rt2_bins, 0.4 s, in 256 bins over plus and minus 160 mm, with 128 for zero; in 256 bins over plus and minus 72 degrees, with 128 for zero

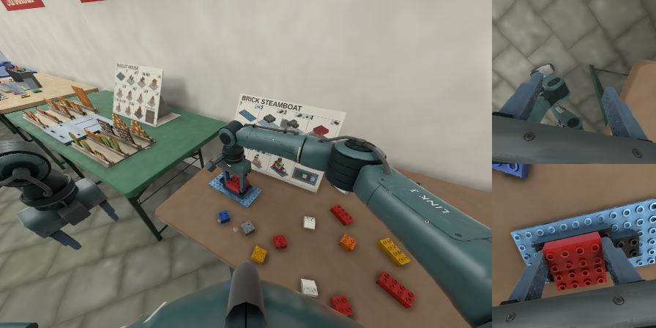R 526 40 817, 0 1 -100, 59 81 0, 63. L 317 366 882, 0 0 -100, 85 -52 0, 73. Base. Head 0 40. Camera 113 0 1259, 77 0 -64, 0 -100 0

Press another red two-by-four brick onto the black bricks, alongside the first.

0 129 128 121 128 128 128 133 128 128 128 128 128 128 87 128 128 128 128 128
